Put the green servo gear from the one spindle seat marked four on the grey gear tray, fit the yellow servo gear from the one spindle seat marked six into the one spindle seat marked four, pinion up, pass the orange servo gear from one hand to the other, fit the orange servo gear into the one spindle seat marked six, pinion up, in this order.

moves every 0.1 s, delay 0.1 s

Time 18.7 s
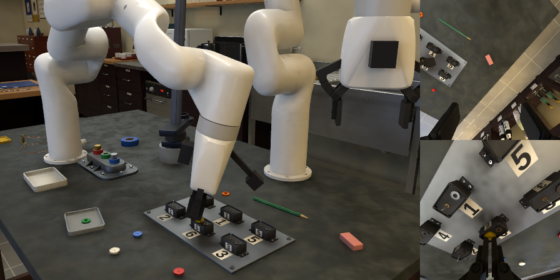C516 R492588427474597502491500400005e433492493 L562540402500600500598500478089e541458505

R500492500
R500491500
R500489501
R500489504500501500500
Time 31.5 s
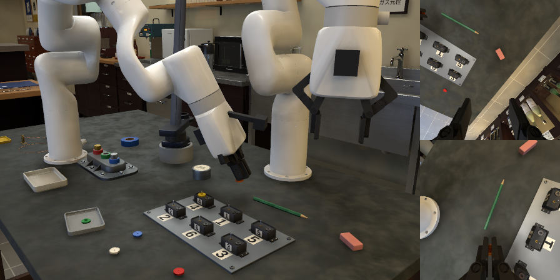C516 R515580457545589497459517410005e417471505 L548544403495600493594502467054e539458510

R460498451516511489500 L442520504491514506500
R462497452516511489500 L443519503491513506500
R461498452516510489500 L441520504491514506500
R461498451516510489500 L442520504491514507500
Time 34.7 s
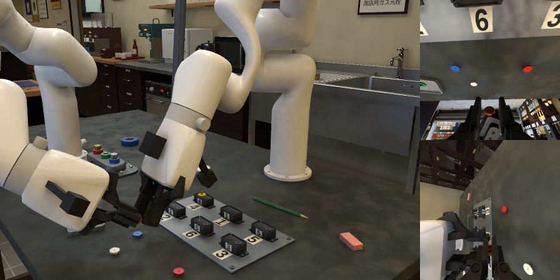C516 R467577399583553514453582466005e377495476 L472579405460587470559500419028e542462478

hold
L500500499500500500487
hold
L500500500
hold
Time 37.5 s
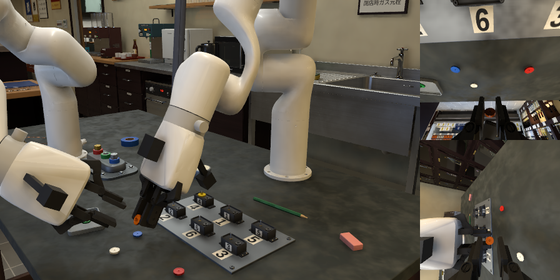C516 R459572396584553514454582466028e375493477 L472579405461587471559500419017e541462478

R455483495500500500540 L499506500508497490500
R461484496500499500540 L501509499511496487500
R471488497500499500535 L502512500512496486500
R481493498 L504512500512495485500
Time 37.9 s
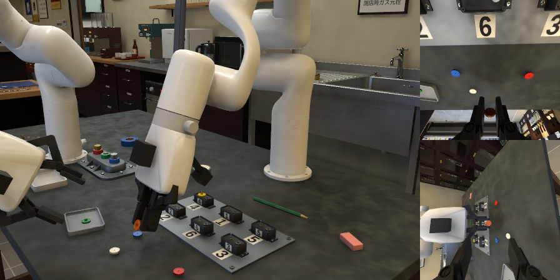C516 R442565394583553514453582466063e369490481 L472582405472594479562501422017e536463480

R490496499 L503515500509496488500
R495498499 L502523501506497492500
L503527502504499496500
R500500500 L504522503
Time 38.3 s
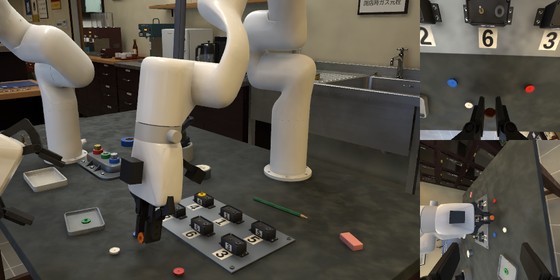C516 R437563393583553514453582466089e367490482 L473588405488599490566500425017e530466476

L503511503501500499500
L504506504501500498500
L503503503501500498500
L503501503502500498500
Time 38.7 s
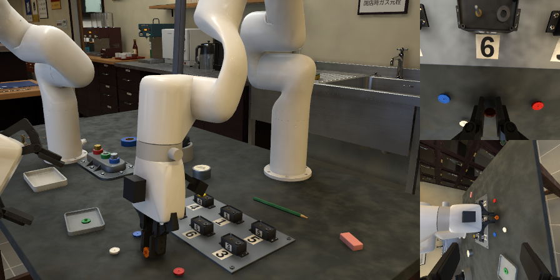C516 R437563393583553514454582466089e367490482 L474594406491599492566500425017e528468473

L503501503502500498500
L503501502502500498500
L502500502502500498500
L502500502502500497500
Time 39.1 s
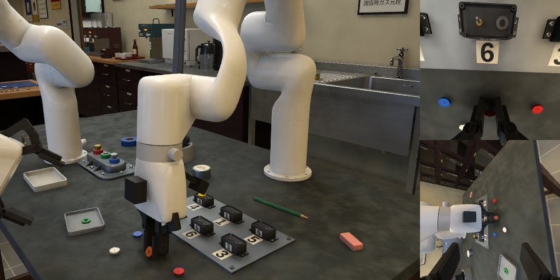C516 R437563393583553514454582466089e367490482 L475594407493600494566500425017e528468473

L501500502502500497500
L501500501502500498500
L502501501502500498500
L502501501502500498500
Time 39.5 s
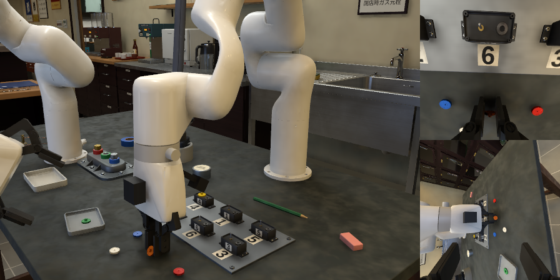C516 R437563393583553514454582466089e367490482 L476594408497600496566500425017e527468473

L501500501502500498500
L501500501502500498500
L501500501502500498507
hold
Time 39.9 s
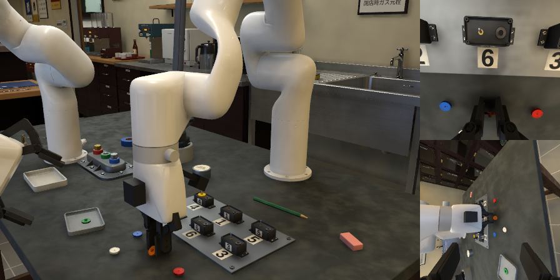C516 R437563393583553514454582466089e367490482 L476595408499600499566500425017e527468473

hold
hold
hold
hold
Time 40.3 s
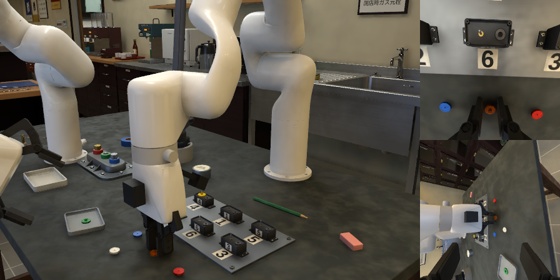C516 R437563393583553514454582466089e367490482 L477595408500600500566500425024e527468473

L499498499
L499494499
L497492498498500502494
L496491497496500504500
L495495496494500507500
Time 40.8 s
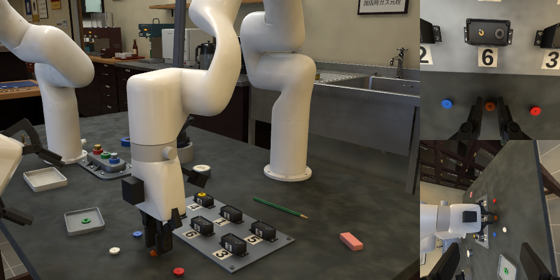C516 R437563393583553514454582466089e367490482 L476593408499600499566500425024e527468473

L495497494492500509500
L495499495491500510500
L495500496491500510500
L496500497493500508500
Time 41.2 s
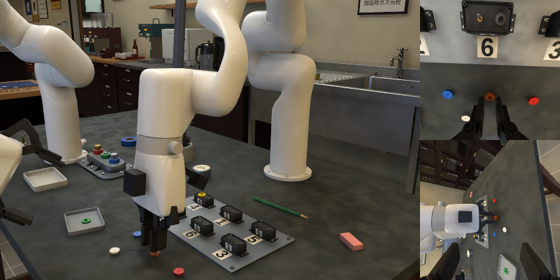C516 R437563393583553514454582466089e367490482 L474591406489599490566500425018e529466475

L498500497495500505500
L499499498497500503500
hold
hold
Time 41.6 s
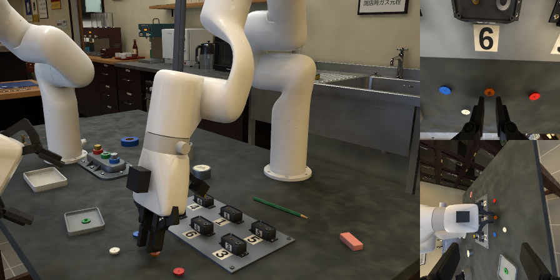C516 R437563393583553514454582466089e367490482 L473591405481597483566500425018e530466475

L500500499
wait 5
L500503500500500500494
L500505500
L500506500
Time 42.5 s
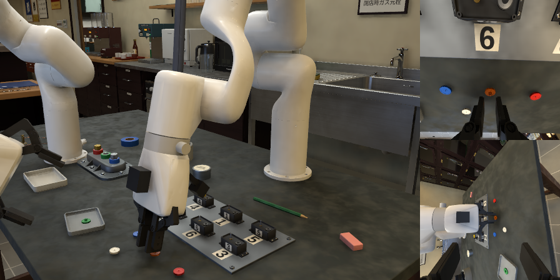C516 R437563393583553514454582466089e367490482 L473591405481597483566500425018e530466475

L500505500
hold
hold
hold
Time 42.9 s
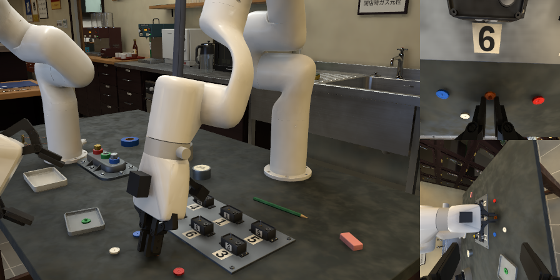C516 R437563393583553514454582466089e367490482 L473593405481597483566500425012e530467474

L500500500500500500494
L500500500500500500494
L500500500500500500494
L500500500500500500489
hold
